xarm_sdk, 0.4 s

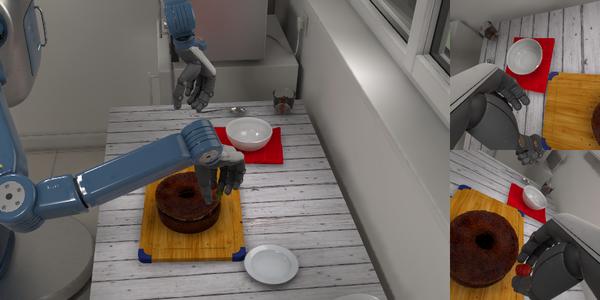R 678 -461 154, 1 -1 -100, 41 91 0, 28, tips 22 40 177, 30 87 177, 6 92 179, -18 84 173, -39 87 155. L 635 -136 239, -35 -25 -90, -72 -54 43, 64, tips 21 -24 176, 30 -109 178, 6 -109 178, -18 -110 173, -39 -112 155. Camera 567 -1673 1145, 10 81 -57, 99 -11 1
right.set_servo_cartesian([678.2, -460.7, 153.5, -179.8, 0.9, 155.5])
right.set_gripper_position(173)
right.move_thumb(21.6, 40.4, 176.6)
right.move_index(29.7, 87.3, 177.3)
right.move_middle(5.9, 91.6, 178.5)
right.move_ring(-17.8, 84.2, 173.0)
right.move_little(-39.3, 87.4, 154.9)
left.set_servo_cartesian([634.5, -136.3, 239.3, 154.5, 0.2, -53.2])
left.set_gripper_position(397)
left.move_thumb(20.9, -24.1, 176.3)
left.move_index(29.6, -108.5, 177.9)
left.move_middle(5.6, -109.5, 177.8)
left.move_ring(-17.6, -110.1, 172.7)
left.move_little(-39.4, -112.2, 155.2)

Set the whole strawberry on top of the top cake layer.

right.set_servo_cartesian([645.1, -423.5, 124.7, -179.9, 0.2, 155.5])
right.set_gripper_position(78)
right.move_thumb(20.6, 45.0, 175.7)
right.move_index(29.7, 87.0, 176.9)
right.move_middle(5.6, 87.6, 177.6)
right.move_little(-39.2, 87.3, 154.9)
left.set_servo_cartesian([634.8, -136.3, 239.4, 154.6, 0.2, -53.2])
left.set_gripper_position(395)
left.move_thumb(21.0, -24.2, 176.3)
left.move_middle(5.6, -109.7, 177.8)
left.move_ring(-17.6, -109.5, 172.6)
left.move_little(-39.4, -112.1, 155.0)
